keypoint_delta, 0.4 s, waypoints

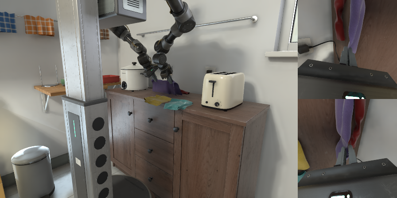R 164 170 1306, 44 79 43, 32 -58 75, 9. L 54 171 1419, 45 79 43, -65 61 -45, 2. Base. Camera 1080, 0 23 97, 100 1 0

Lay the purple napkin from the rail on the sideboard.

R473530474502495508499504495 L473531474505496502498501499 B500500500
